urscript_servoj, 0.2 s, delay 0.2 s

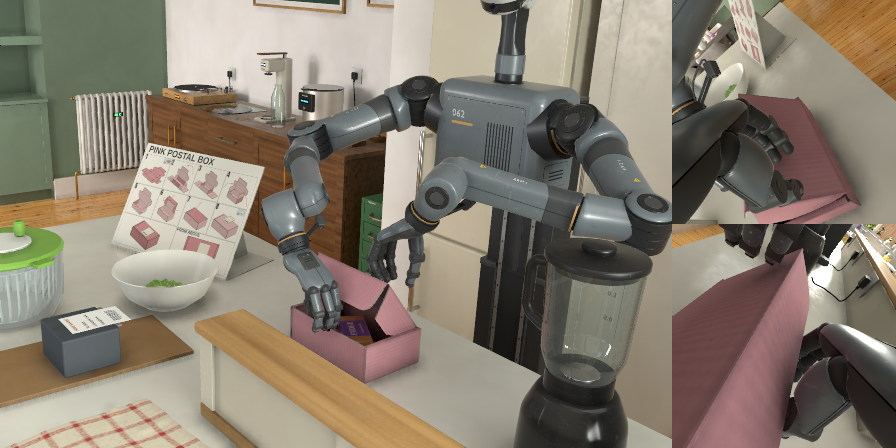R joints 59 41 -65 87 94 -56 -34, 574 -17 1006, -9 -1 -100, 13 99 -3, 45, tips 16 16 124, 26 77 126, 6 77 124, -15 78 121. L joints 38 60 -41 126 85 -69 -24, 461 84 1095, 0 5 -100, -6 100 5, 30, tips 17 -23 124, 26 -70 125, 6 -70 125, -15 -70 121. Torso joints 813. Base. Camera 1497 1010 1644, -65 -70 -31, -74 67 4
servoj([1.0305, 0.7142, -1.1327, 1.5146, 1.6468, -0.9791, -0.6005]) # right
rq_move(136) # right
set_thumb([0.016, 0.016, 0.124]) # right
set_index([0.026, 0.077, 0.126]) # right
set_middle([0.006, 0.077, 0.124]) # right
set_ring([-0.015, 0.078, 0.121]) # right
servoj([0.6612, 1.0416, -0.7148, 2.1942, 1.4835, -1.2020, -0.4247]) # left
rq_move(175) # left
set_thumb([0.017, -0.023, 0.124]) # left
set_index([0.026, -0.070, 0.125]) # left
set_middle([0.006, -0.070, 0.125]) # left
set_ring([-0.015, -0.070, 0.121]) # left
set_torso([0.813])
set_base([0.000, 0.000, 0.0000])

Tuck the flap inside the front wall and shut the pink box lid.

servoj([1.0290, 0.7168, -1.1344, 1.5198, 1.6418, -0.9751, -0.5970]) # right
rq_move(138) # right
set_thumb([0.017, 0.017, 0.124]) # right
set_index([0.026, 0.078, 0.125]) # right
set_middle([0.006, 0.078, 0.124]) # right
set_ring([-0.015, 0.078, 0.122]) # right
servoj([0.6675, 1.0015, -0.7579, 2.1977, 1.4250, -1.1889, -0.3868]) # left
set_thumb([0.017, -0.023, 0.123]) # left
set_index([0.026, -0.069, 0.125]) # left
set_ring([-0.015, -0.071, 0.121]) # left
set_base([0.000, 0.000, 0.0005])
